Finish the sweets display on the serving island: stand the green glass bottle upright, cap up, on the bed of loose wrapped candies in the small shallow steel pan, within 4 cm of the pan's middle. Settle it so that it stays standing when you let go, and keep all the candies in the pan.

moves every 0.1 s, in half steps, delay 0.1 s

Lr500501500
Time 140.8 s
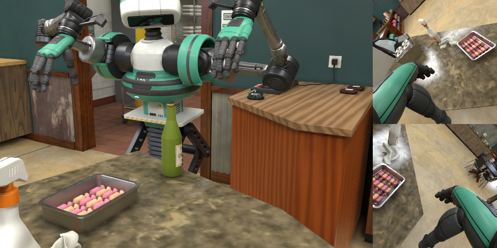C516 R413549518500600501450501414096t515488623i521606624m504606625r487607622l472604602e378518609 L526536501501600500550500586096t515512623i521394624m504394625r487393622l472396602e576546568

L500512506502498510500t500496501i500505501m500505500r500505500l500503502
L501530514508492525500r500505500
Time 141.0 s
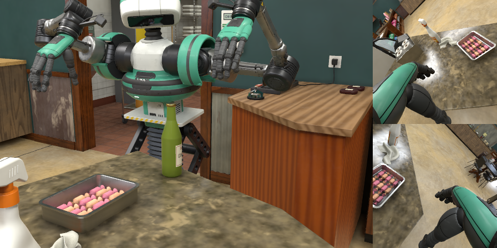C516 R413549518500600501450501414096t515488623i521606624m504606625r487607622l472604602e377518609 L526536501500600500550500586096t515512623i521395624m504394625r487394622l472396602e576546568

L502552523513488540500t500496501m500505500r500504500l500503502
L501570530515488550500t500494501i500503500m500500501
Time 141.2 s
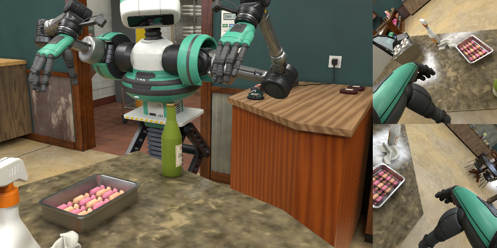C516 R413549518500600501450501414096t515488623i521606624m504606625r487607622l472604602e378518609 L526540503489599503547503588094t515508624i521399625m504398625r488398622l472398604e575553568

L499582536515486553500t500499500i500501500m500501500
L497588540518486552500i500499500
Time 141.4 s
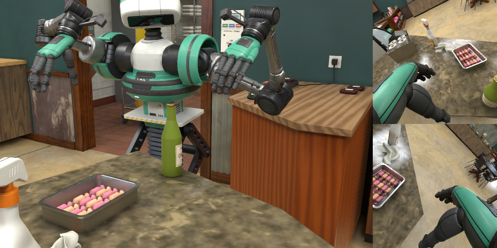C516 R413549518500600501450501414096t515488623i521606624m504606625r487607622l472604602e378518609 L525548506469595507542507590090t515505625i521401625m504398626r488399622l472399604e572567570

L498592543518486552500
L496594541519486555500e433616585
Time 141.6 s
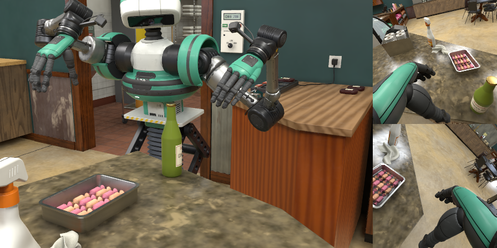C516 R413549518500600501450501414096t515488623i521606624m504606625r487607622l472604602e378518609 L524560512447584511534509594092t515507624i521399625m504400625r488399622l472399604e563589579

L495594540519486555500e425602594
L493594542517486554500
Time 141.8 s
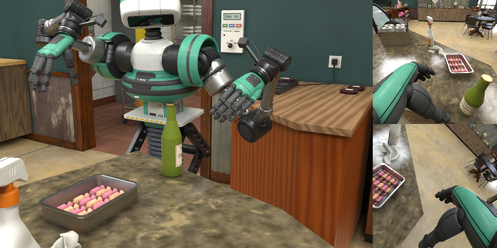C516 R413549518500600501450501414096t515488623i521606624m504606625r487607622l472604602e378518609 L523567515434574512528509595092t515507624i521399625m504400625r488399622l472399604e559595584

L485592540518486552500
L474588536518486552500e417550603
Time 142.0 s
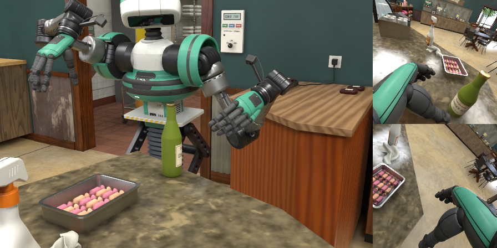C516 R413549518500600501450501414096t515488623i521606624m504606625r487607622l472604602e378518609 L521576519420559512521509597092t515507624i521399625m504400625r488399622l472399604e550605594

L470574529515486550500e431530596
L471558522515488544500
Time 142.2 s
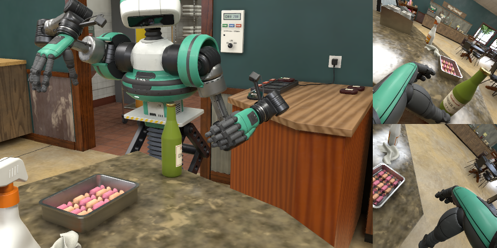C516 R413549518500600501450501414096t515488623i521606624m504606625r487607622l472604602e378518609 L517584523410541511515506599092t515507624i521399625m504400625r488399622l472399604e541611605

L470540514512490539500
L472528508511492533500e448508540
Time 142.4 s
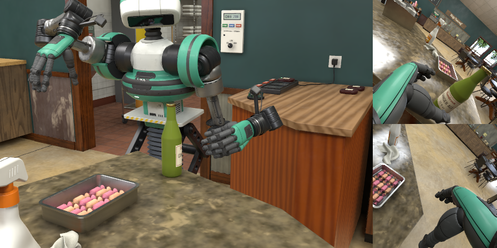C516 R413549518500600501450501414096t515488623i521606624m504606625r487607622l472604602e378518609 L514589525404526509510503599092t515507624i521399625m504400625r488399622l472399604e534613613

L480516504507494522500e472502529
L490508502e491500516
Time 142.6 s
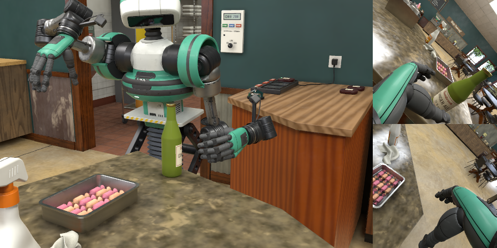C516 R413549518500600501450501414096t515488623i521606624m504606625r487607622l472604602e378518609 L511591525401515507507500600092t515507624i521399625m504400625r488399622l472399604e528614617

L499500502500500503500
hold
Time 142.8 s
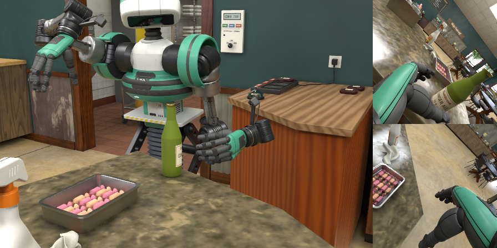C516 R413549518500600501450501414096t515488623i521606624m504606625r487607622l472604602e378518609 L510592525401512506506500600092t515507624i521399625m504400625r488399622l472399604e526614619

L500500500t500499500i500501500
L486502501t500494500i500505500m500505500r500505500l500503502e502498510
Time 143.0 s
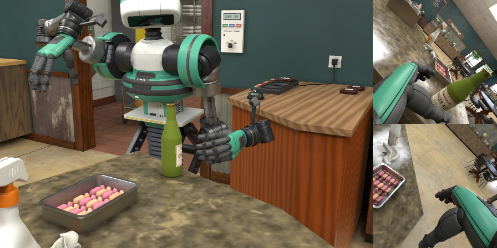C516 R413549518500600501450501414096t515488623i521606624m504606625r487607622l472604602e378518609 L511592525401512506507500600092t515507624i521400625m504400625r488399622l472399604e526614619

L466502503i500505500e506496524
L449502504t500495500i500505500m500505500r500505500l501504502e514492533
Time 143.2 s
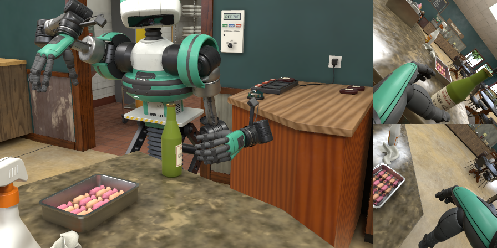C516 R413549518500600501450501414096t515488623i521606624m504606625r487607622l472604602e378518609 L509592525401512506507500600085t515503624i521403625m504403625r488402622l472402606e527613620

L439502503500498500500t500494501m500502500r500503500l500502501e520488538
L441502505t500484501i500508501m500504500e524486534
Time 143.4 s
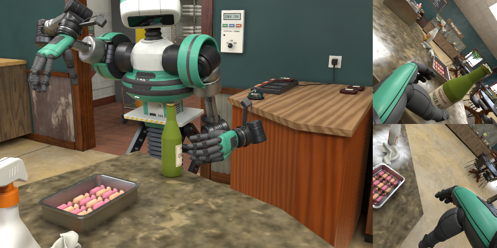C516 R413549518500600501450501414096t515488623i521606624m504606625r487607622l472604602e378518609 L503592526401512507507500600079t515500624i521406625m504405625r488405622l472404607e528613623

L451502505t499500500i500501500m500501500e525488526
L463500503t500499499i500504500m500505500r500506500l500505502e523490517
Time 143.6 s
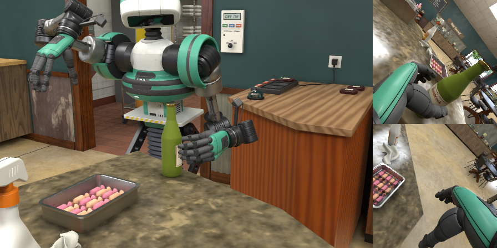C516 R413549518500600501450501414096t515488623i521606624m504606625r487607622l472604602e378518609 L496592526401512506506500600068t515491625i521410626m504407625r488406622l472405607e530611627

L472498502t500497499i500508499m500510500r500511500l501510502e518492510
L483500501t500491500i500510500m500512500r500512500l501511502
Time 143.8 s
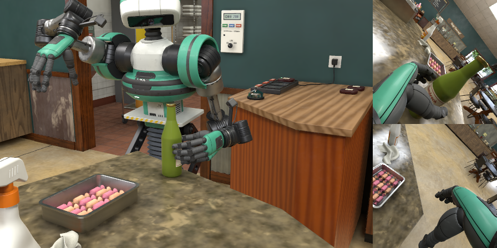C516 R413549518500600501450501414096t515488623i521606624m504606625r487607622l472604602e378518609 L493592526401512506506500600069t515494625i521411626m504410625r488410622l472408608e533610629

L493500502t500489500i500511500m500512500r500512500l500511500
Lt500490500i500498500m500498500r500512500l500511500
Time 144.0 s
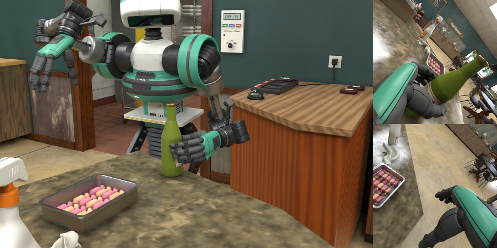C516 R413549518500600501450501414096t515488623i521606624m504606625r487607622l472604602e378518609 L491592526401512506506500600056t515488625i521417626m504416626r488418622l473416609e534610629

Lt500501500i500499500m500500499r499500500l500502500
Lt501482497i500510499m500505499r500502499
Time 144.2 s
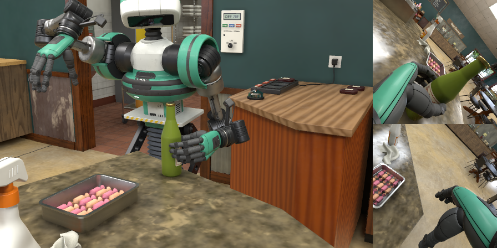C516 R413549518500600501450501414096t515488623i521606624m504606625r487607622l472604602e378518609 L491592526401512506506500600055t515487625i521417626m504416626r487420622l473423609e534610630

Lt503465491i499521497m500512498r501505499
Lt504456485i499525495m500514497r501507499
Lr501507499
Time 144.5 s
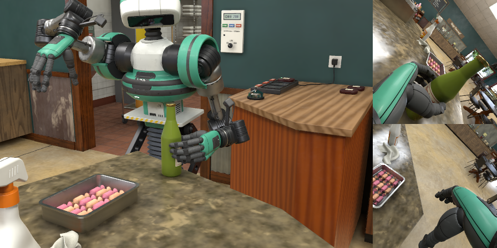C516 R413549518500600501450501414096t515488623i521606624m504606625r487607622l472604602e378518609 L491592527401512506506501600051t515484624i521418625m504418625r487420621l473420609e534610630

Lt504455484i500528494m500517497l500504500
L500490500e517496499
L500476500e538488498
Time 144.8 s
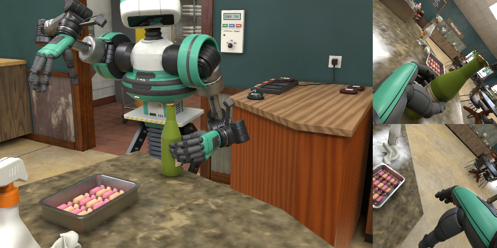C516 R413549518500600501450501414096t515488623i521606624m504606625r487607622l472604602e378518609 L491592527401512506506500600051t515484625i521419625m504418625r487420621l473423609e534610630

L500456500t505455483i499527494e558480494
L502440501e572472490
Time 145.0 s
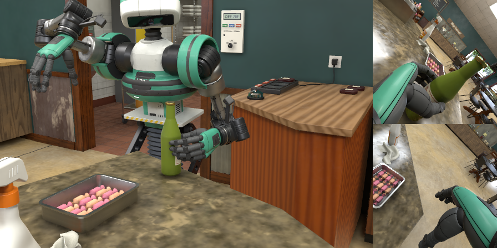C516 R413549518500600501450501414096t515488623i521606624m504606625r487607622l472604602e378518609 L491590526401512506506500600051t513484625i522419625m503418626r488421621l473424609e537609630

R500498503 L502436501e564474486
L499442502
